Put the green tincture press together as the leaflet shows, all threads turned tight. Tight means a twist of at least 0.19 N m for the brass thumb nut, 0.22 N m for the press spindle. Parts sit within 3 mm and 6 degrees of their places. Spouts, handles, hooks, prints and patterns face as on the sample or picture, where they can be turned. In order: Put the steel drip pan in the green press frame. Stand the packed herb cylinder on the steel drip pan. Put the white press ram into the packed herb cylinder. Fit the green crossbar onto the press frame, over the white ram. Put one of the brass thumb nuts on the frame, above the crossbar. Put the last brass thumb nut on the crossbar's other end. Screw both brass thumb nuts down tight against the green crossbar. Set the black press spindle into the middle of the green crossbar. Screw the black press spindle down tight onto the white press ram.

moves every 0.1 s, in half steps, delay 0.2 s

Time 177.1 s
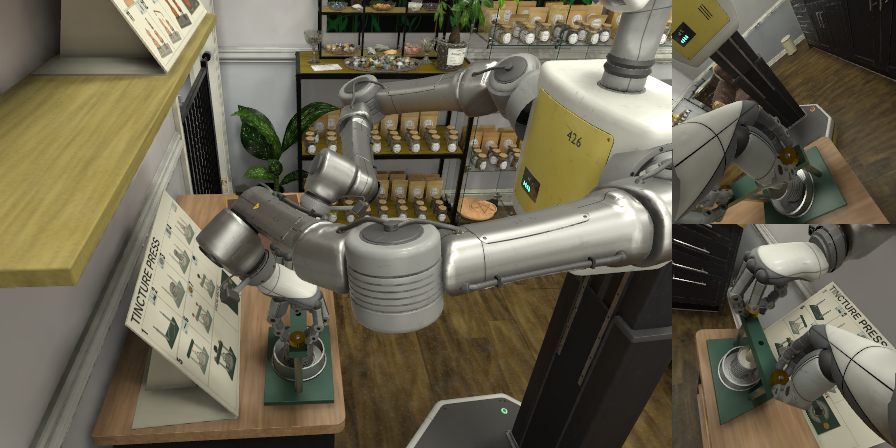C534 R485667449501600499425500434021t515532634i527568635m506569635r489544565e522611553 L488667411500600501401500489023t515472633i525432635m507433635r489456570e520585357

R502498500500498500500t503528490 Lt502474492i498512496m499513494r500500497
Rt503528490r500501498 Lt502474491r500500497
Rt503528490 Lt502474491r500500497
Rt503528490r500501499 Lt502474492r500499497
Rt503528490r499501499 Lt502475492r500499497
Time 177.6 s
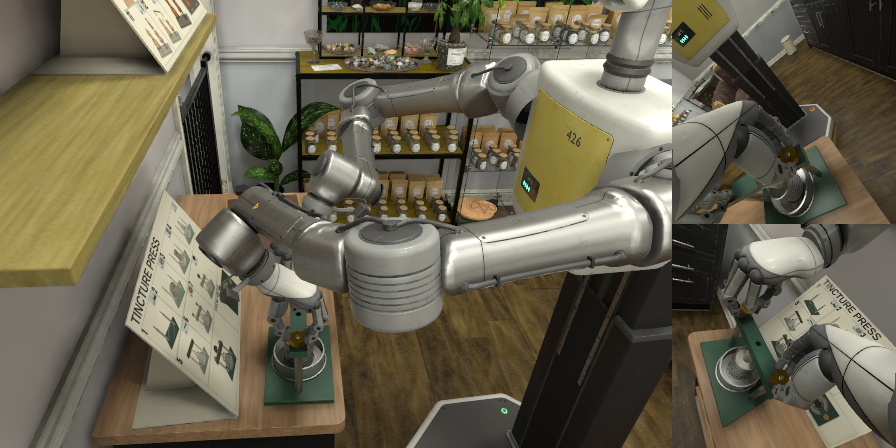C534 R485667449501600500424500435021t516532634i527569635m507569635r489545561e522612553 L488667412500600501401500489021t515470634i525432635m506434635r489456565e520585357

Rt503528490 Lt501478493i499511496m500511495
Rt503528490 Lt500491498i499505499m500505499r500501500
R502498500500502500500t503528490 Lt500500499i500499500m500499500r500501502
Rt503528490 L503498497500498500500t500501500
Rt503528490 Li500499500
Rt503528490 L502500500t500500501i500499500m500499500
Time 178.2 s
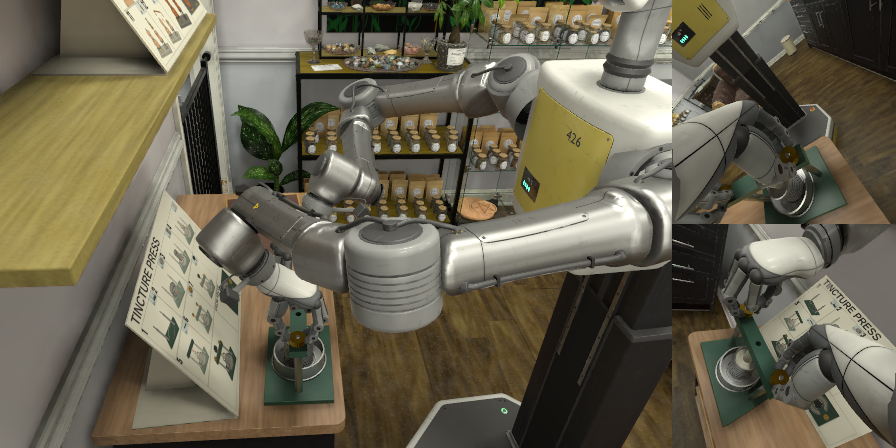C534 R485667449501600499424500436021t516532634i527569635m507569635r488546560e522612553 L488667411500600500401500489024t515472634i525431635m506433635r489456564e520585357

Rt503528490 L502498500500496500500t500501500i500498500m500498500
Rt503528490 L502494500500462500500t499505500i500494500m500492500r500500501
Rt503528490 L504490499500420500500t499508499i500491500m500488500r500500504e518496443
Rt503527490 L503492497500398500500t499505500i500492500m500490500r500500505e531486419
Rt503528490 L503496497500390500500t500502500r500500505e536482414
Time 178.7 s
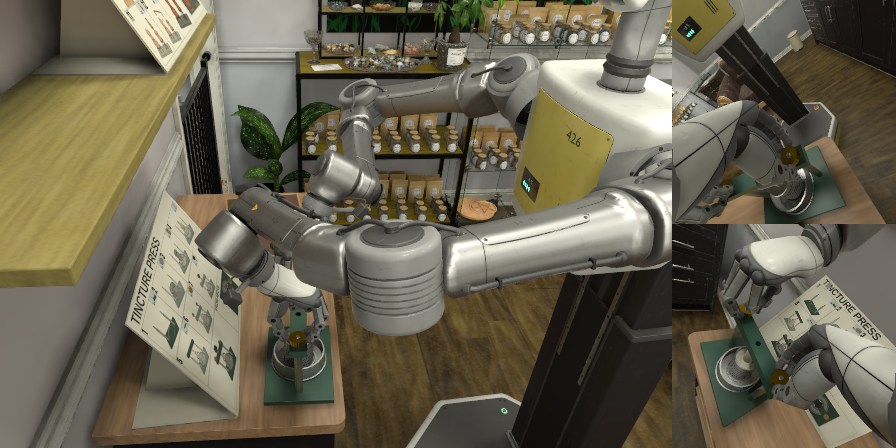C534 R485667449501600499424500435021t516532634i527569635m507569635r488546560e522612553 L487666412500600500405500468032t514476634i525427635m506427635r489456565e522584350

Rt503528490 L502502500502390502500
R502498500t503528490 L502506500502394502500t500499500i500499500r500500502e539468430
Rt503528489i497486495 L502502500504426501500
Rt503528490 L504498501504472501500
Rt503528490 L504498501502494500500
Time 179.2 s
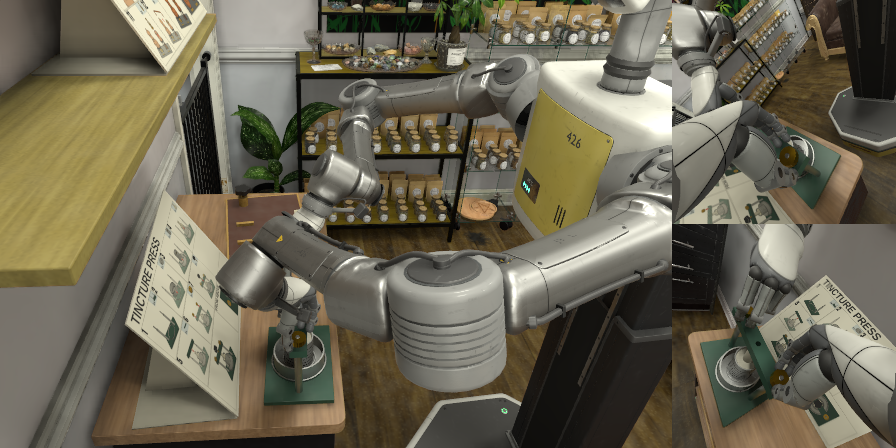C534 R485667449501600500423500436021t516532634i527569635m507569635r488546560e522612553 L487667411500600498473499404043t514479634i526420635m506420635r489456571e531576331

Rt503528490
Rt503528490m499486495 Lt500499500m500501500
Rt503528490 Lt501496500i500504500m500504500
Rt503528490 L502500500t501493500i500507500m500508500
Rt503528489 L502500500500502502500t502490500i500510500m500510500
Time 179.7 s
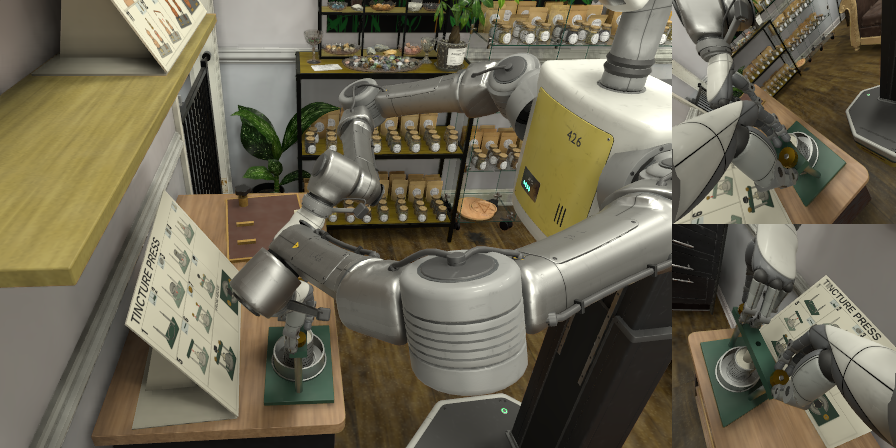C534 R485667449501600500423500436021t515532634i527568635m507569635r488546560e522612553 L488667412500600500480500402041t514478634i526421635m506421635r489456571e532576331

Rt503528489 L502498500t502490500i500511500m500511500
Rt503528489 Lt500501500i500502500m500501500
Rt503528489 L502498500500502500500t500494498i499500499m500500498r500500499
Rt503528489 L502498500500512500500t501483495i499503498m500504497r500500497
Rt503528490m500486494 L502498500500526500500t502474491i499509497m500510495
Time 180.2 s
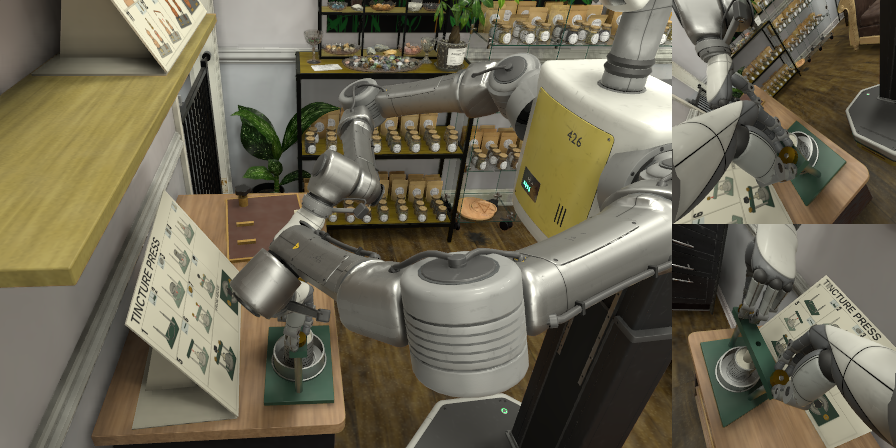C534 R485667449501600500424500436021t516532634i527568635m507569636r488546560e522612553 L488667411500600500478500402026t515472634i525430635m506430635r489456571e532576330

Rt503528490 L502498502500534500500t502476491r500500497
Rt503528490 L503498503500536500500t502475492i499511497m500512496r500500497e483518526
Rt503528490 L505498503500536500500t502475492r500500497
Rt503528490i496487496 L503496503500538500500t502475492r500500497
Rt503528490 L501498504500538500500t502474491r500499497
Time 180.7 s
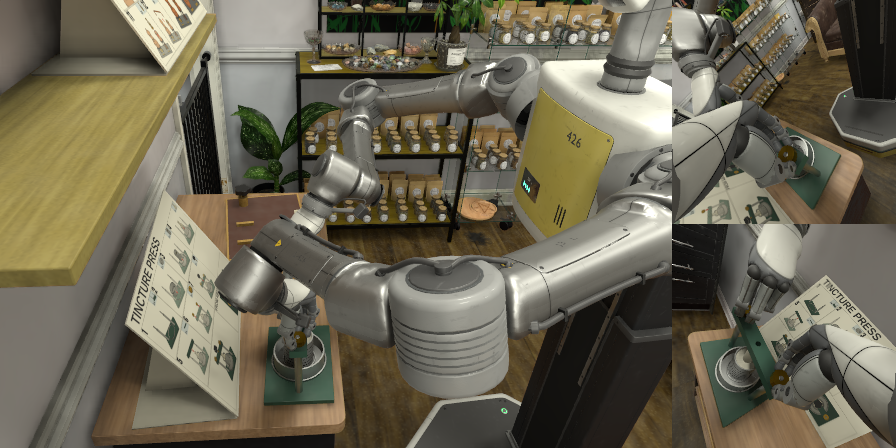C534 R485667449501600500423500436021t515532634i527568635m507569635r488546560e522612553 L487667411500600500454500411021t515469633i525431634m506431634r489456567e530580334

Rt503529490 L501498506500538500500t502475491r500499497
Rt503529489 L505498503500538500500t502475491r500499497e479512542
Rt503529489 L504498501500538500500t502474491
Rt503529489 L504498501498538498500t502474491r500499498
Rt503529489 L506498501498538500500t502474491m500509496
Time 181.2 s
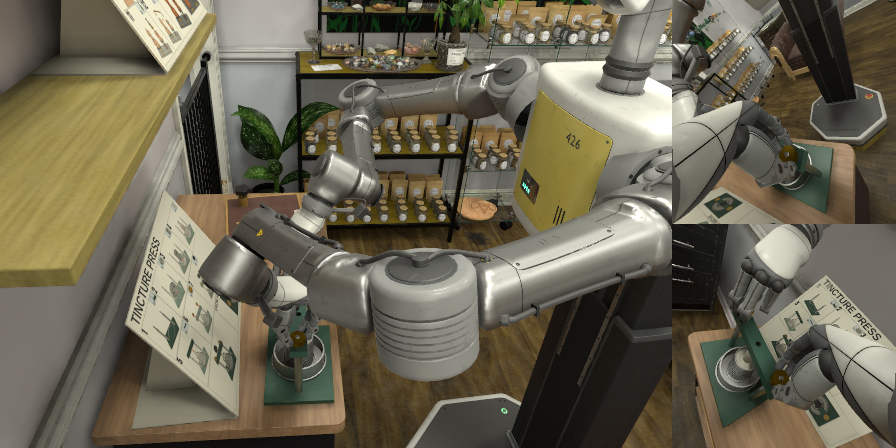C534 R485667449501600499424500435021t515532634i526568635m507569635r488546560e522612553 L487667411500600501425501434020t515469633i526431635m506433634r489455562e525584343

Rt503529489 L506498501498530500500t502474491i498512496r499498499
Rt503528489i497486495 L507498496500520500500t502474491
Rt503528489 L507498496500516500500t502474491m500507497e492502520
Rt503528489 L507498496498514500500t502474491m500506497e492500520
Rt503528489 L507498494498514500500t502474491e495502515
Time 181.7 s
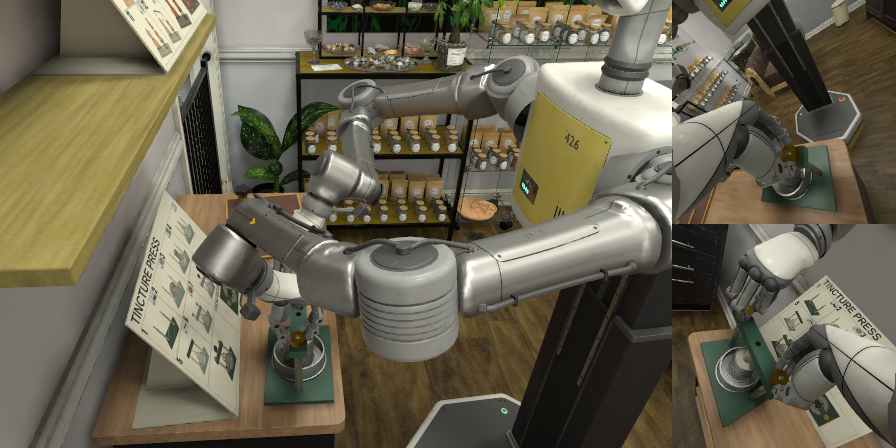C534 R485667449501600499424500435021t515532634i526569635m507569635r488546560e522612553 L487667412500600501411500454020t515469633i525431635m506435634r488453560e522585349

Rt503528489 L507498494500514500500t502474491e495504515
Rt503528490 L507498494500522498500t502475491i498513496
Rt503528490 L507498494498532500500t502475491
Rt503528489 L507498494498538500500t502475491
Rt503528489 L506498492500538500500t502475491m501504498
